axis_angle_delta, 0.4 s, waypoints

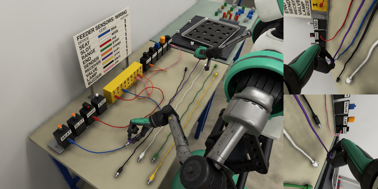R 374 -461 51, 4 -71 -70, 100 5 1, 3, tips 15 35 124, 16 60 125, 7 45 63, -10 42 56, -22 42 51. L 390 339 52, 12 69 -71, -99 17 0, 3, tips 15 -35 123, 16 -60 125, 6 -45 63, -10 -43 56, -22 -42 51. Base. Camera 55 764 840, 40 -61 -69, -84 -55 -1

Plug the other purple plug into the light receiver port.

right position: 3.6 1.9 0.8; rotation: 0.11 0.10 0.99 15.2; gripper: 0.0; thumb: 0.1 0.8 -0.2; index: 0.1 -0.7 -0.2; middle: 0.0 0.0 0.0; ring: 0.0 0.1 0.0; little: 0.0 0.0 0.0
left position: 3.1 -2.1 0.7; rotation: 0.09 0.05 -1.00 13.3; gripper: 0.0; thumb: 0.1 -0.6 -0.1; index: 0.1 0.7 -0.2; middle: 0.0 0.0 0.0; ring: 0.0 0.0 0.0; little: 0.1 0.1 0.1
base: 0.0 0.0 0.0
